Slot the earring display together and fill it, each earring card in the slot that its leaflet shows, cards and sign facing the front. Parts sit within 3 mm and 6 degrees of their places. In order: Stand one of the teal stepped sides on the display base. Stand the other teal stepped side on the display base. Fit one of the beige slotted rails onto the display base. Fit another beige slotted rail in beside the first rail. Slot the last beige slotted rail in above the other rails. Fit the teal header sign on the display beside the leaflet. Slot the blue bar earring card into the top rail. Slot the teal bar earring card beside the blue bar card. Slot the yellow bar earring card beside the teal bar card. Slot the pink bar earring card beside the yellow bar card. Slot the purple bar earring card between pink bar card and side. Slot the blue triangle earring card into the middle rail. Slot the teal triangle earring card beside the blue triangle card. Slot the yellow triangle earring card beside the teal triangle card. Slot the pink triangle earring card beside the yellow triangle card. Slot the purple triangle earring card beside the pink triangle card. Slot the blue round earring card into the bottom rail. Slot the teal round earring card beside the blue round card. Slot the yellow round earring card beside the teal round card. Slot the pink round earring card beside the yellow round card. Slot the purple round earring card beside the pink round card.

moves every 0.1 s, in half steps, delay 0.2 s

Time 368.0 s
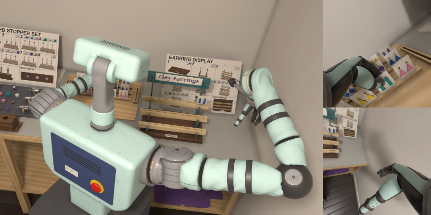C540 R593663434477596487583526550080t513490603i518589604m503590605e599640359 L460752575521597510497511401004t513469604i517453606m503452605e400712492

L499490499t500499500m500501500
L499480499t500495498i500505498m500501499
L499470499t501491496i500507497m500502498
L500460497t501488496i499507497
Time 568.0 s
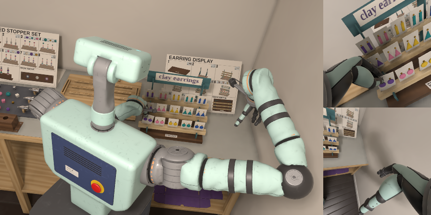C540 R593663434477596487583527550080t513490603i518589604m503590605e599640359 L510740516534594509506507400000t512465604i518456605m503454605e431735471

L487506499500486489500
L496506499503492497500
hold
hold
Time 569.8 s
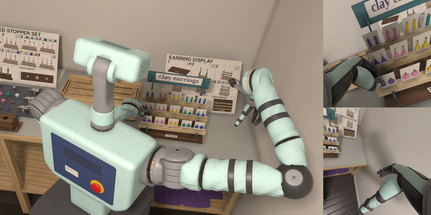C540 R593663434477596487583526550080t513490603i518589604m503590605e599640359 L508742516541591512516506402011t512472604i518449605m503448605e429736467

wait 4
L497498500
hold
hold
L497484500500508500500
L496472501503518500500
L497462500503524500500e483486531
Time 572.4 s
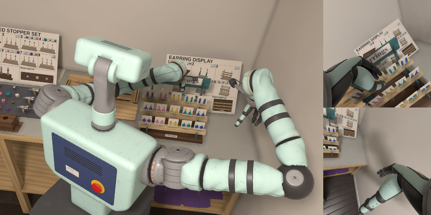C540 R593663434477596487583526550080t513490603i518589604m503590605e599640359 L549700520526597499495501400013t513474604i517447605m503448605e468690498

hold
hold
L497498497
hold
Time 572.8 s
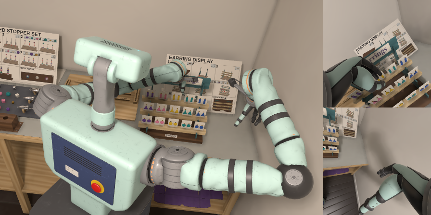C540 R593663434477596487583527550080t513490603i518589604m503590605e599640359 L549700520526597499494501400013t513474604i517447605m503448605e468690498

hold
hold
hold
hold
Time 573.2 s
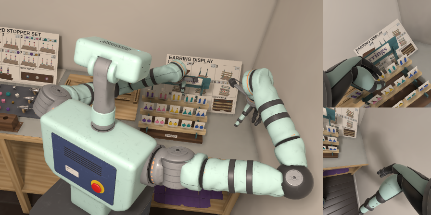C540 R593663434477596487583526550080t513490603i518589604m503590605e599640359 L549700520526597499494501400013t513474604i517447605m503448605e468690498

hold
hold
hold
hold
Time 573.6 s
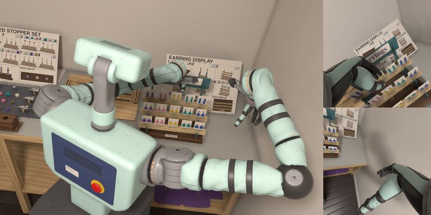C540 R593663434477596487583526550080t513490603i518589604m503590605e599640359 L549700520526597499494501400013t513474604i517447605m503448605e468690498

done
